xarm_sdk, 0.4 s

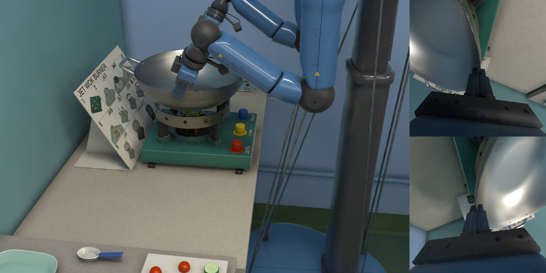R 408 -233 274, 43 26 -86, 2 95 30, 4. L 431 117 275, 40 -30 -87, 9 95 -29, 5. Base. Camera 223 1411 866, 9 -87 -49, -100 -9 -2
right.set_servo_cartesian([407.5, -232.7, 274.1, 161.0, 23.8, 171.0])
right.set_gripper_position(39)
left.set_servo_cartesian([430.7, 116.6, 274.7, -161.7, 23.9, -177.9])
left.set_gripper_position(46)
base.move(0.0, 0.0, 0.0)

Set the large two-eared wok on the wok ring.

right.set_servo_cartesian([405.7, -235.2, 268.8, 161.0, 23.8, 170.6])
right.set_gripper_position(0)
left.set_servo_cartesian([428.5, 115.3, 268.9, -161.6, 23.9, -178.3])
left.set_gripper_position(5)
base.move(0.0, 0.1, 0.0)
